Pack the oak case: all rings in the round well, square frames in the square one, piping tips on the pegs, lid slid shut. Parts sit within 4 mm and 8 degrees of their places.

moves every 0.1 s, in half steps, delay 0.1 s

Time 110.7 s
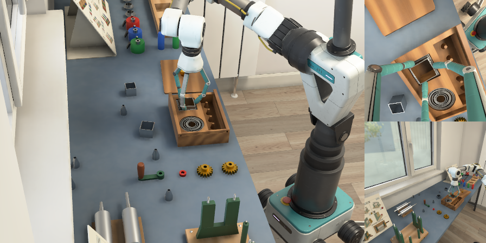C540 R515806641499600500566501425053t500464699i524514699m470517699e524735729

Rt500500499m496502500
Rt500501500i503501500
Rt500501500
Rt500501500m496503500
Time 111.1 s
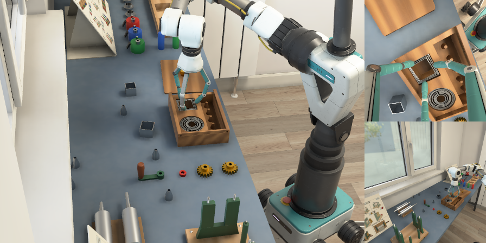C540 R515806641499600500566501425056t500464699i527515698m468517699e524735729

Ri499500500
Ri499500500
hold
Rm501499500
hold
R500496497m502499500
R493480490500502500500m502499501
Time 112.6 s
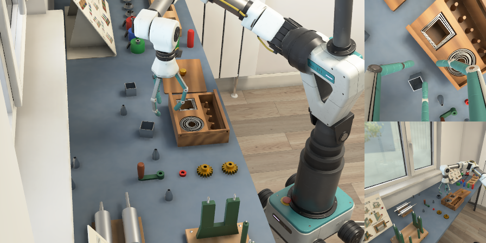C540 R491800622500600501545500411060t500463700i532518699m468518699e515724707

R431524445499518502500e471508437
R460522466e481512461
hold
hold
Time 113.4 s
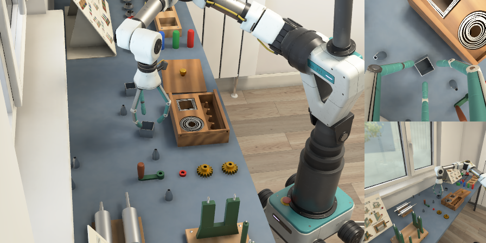C540 R482805615500600500538500408061t500463700i532518699m468518699e512724699

R503546502t500505499i495497499m505497499
R502540501t500502500i499499500m502499500
R503524500i500500501
Ri501501501
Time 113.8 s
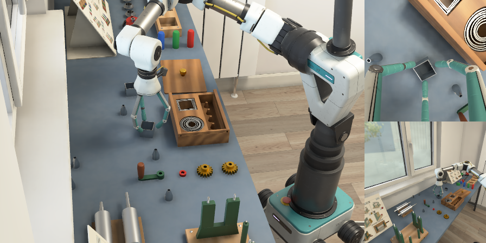C540 R482812615500600500538500408055t500466700i530517699m471516699e511726699

hold
Rt500503500i497499500m502499500
Rt500505500i495497500m504498500
Rt500505500m504498500
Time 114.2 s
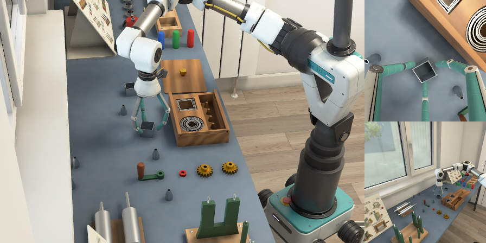C540 R482812615500600500538500408051t500469700i527516700m472516699e511726699

Rt500501500i495497500m501500500
Rt500504499i496498499m505497499
Rt500508497i492495497m510493497
R503494500t500512497i488493496m514490496
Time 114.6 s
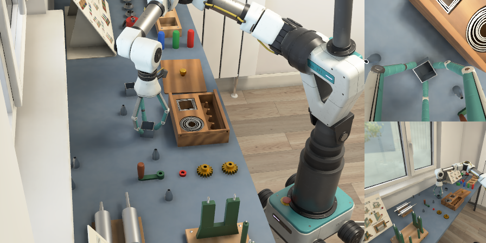C540 R482812615500600500538500408045t500471699i522513699m474516699e511726699

R503474500
R508448503497498500500t500510498i490494497m513490496
R519418514496492502500e515490531
R540402529494486505500
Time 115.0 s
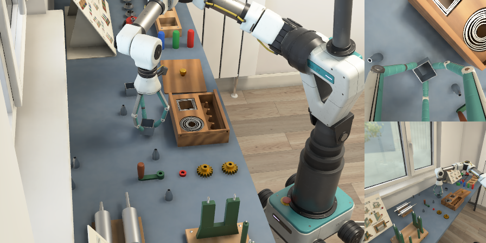C540 R482806615500600499539499408043t500471699i521513699m474516699e512724700

R564410549492480507500
R585430564491476509500
R598454576490474510500
R604474581490474510500e555552619
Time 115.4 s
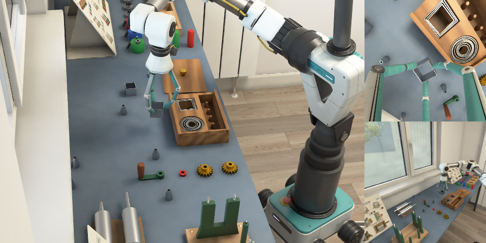C540 R493794624495600494550497414043t500471699i521513699m474516699e519725715

R609488582491474509500i490495497m513489496e554572613
R606498579492476507500
R591510566495482506500
R571516552496488505500
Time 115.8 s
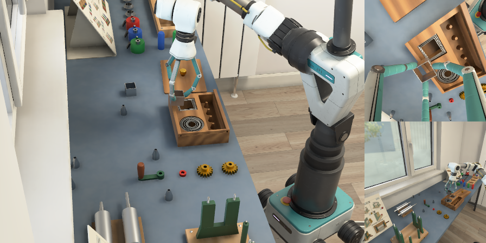C540 R509793637491599487562496421043t500471699i521513698m474516699e527736733

R545516530
hold
hold
hold
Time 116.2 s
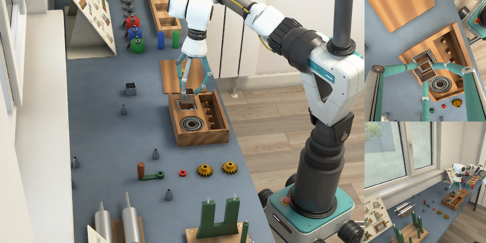C540 R515796641490599486564496423043t500471699i521513698m474516699e530741737

R503496500501500498500
Rm513488496
hold
R501504498502498501500
R500516500502494501500
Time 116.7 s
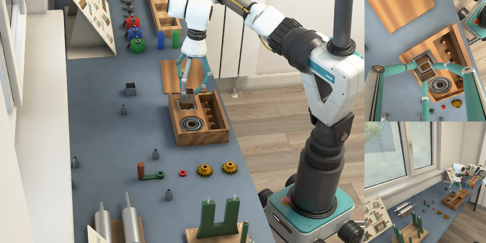C540 R515796641491599487564495423043t500471699i521513698m474515699e530741737

R499522502503492502500
R499522502
R502516501
R506510502i491496498
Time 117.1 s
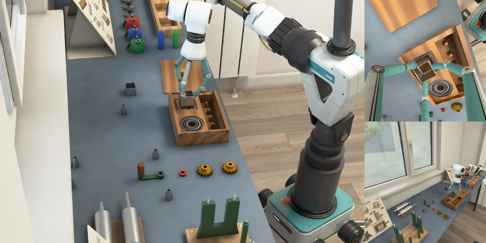C540 R514799642491599488566497425043t500471699i521513698m474515699e530742737

R506508505
R508506506
R505510504504500498500
R501518496511500491500
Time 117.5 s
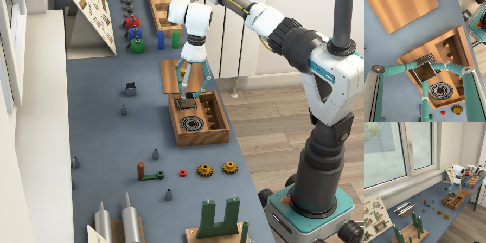C540 R515801642491599488567497425043t500471699i521513699m474515699e531743738

R497522488518504486500
R496522482522508484500
R497518483517508487500i492495498
R501510488510506493500
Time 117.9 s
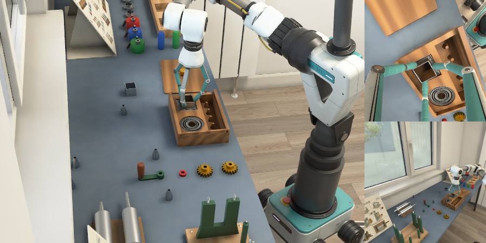C540 R514805641498600498565500424043t500471699i521513699m474515699e525736730

Rt500505499i496497499m507494498
Rt500501500i500501500m499500500
R503498500t500499500i500501500
Rt500499500i501501500m499501500
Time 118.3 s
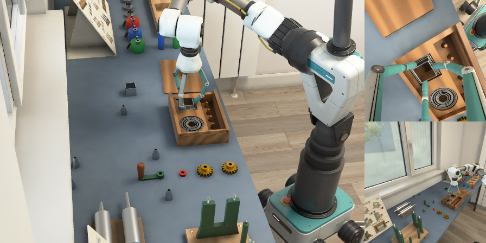C540 R514806641500600501563501422046t500470699i522514699m472516699e524734728

Rt500498500i502501500m499501500
Ri503502500
Ri505502500
Rt500499500
